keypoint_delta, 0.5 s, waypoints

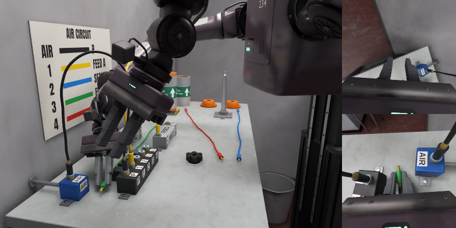R -170 331 600, 7 75 -65, -99 13 4, 12. L -104 166 422, -50 85 -16, -73 -32 60, 27. Base. Camera 356, 0 26 97, 100 1 0

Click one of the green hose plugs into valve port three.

R486481524522466478555481487 L500500500 B500500500
